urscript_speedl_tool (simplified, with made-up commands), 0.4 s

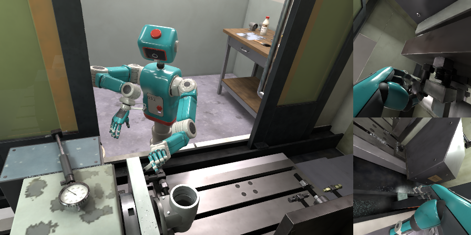R -170 589 735, 0 100 0, -45 0 -89, 63, tips 10 -8 81, 14 69 82, 3 70 83, -8 70 80, -19 69 68. L -10 479 433, 32 1 -95, 41 90 15, 8, tips 8 -19 82, 13 -44 83, 4 -28 46, -6 -26 41, -13 -25 37. Camera 1568, 4 57 82, 100 -7 0

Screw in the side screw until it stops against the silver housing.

right: speedl(in_tool([0.000, 0.000, 0.000, 0.00, 0.00, 0.00]), a=5)
right: rq_move(0)
right: set_thumb([0.000, 0.000, 0.000])
right: set_index([0.000, 0.000, 0.000])
right: set_middle([0.000, 0.000, 0.000])
right: set_ring([0.000, 0.000, 0.000])
right: set_little([0.000, 0.000, 0.000])
left: speedl(in_tool([-0.001, 0.008, 0.003, 0.02, -0.01, 1.34]), a=5)
left: rq_move(255)
left: set_thumb([0.000, 0.000, 0.000])
left: set_index([0.001, 0.003, -0.002])
left: set_middle([0.000, 0.000, -0.002])
left: set_ring([0.000, 0.000, -0.003])
left: set_little([0.000, 0.000, -0.002])
